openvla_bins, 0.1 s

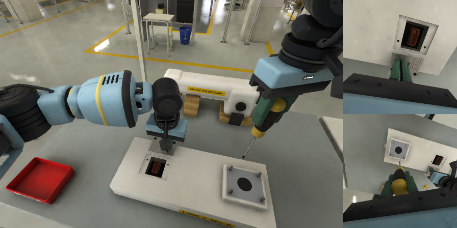R 193 6 324, 0 71 70, -97 16 -16, 29. L -13 108 527, 0 71 70, -97 -18 18, 4. Base. Head 6 45. Camera 527, 0 -71 -70

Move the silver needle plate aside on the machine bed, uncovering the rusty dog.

128 128 128 128 128 128 1 128 128 128 128 128 128 56 128 128 128 128 128
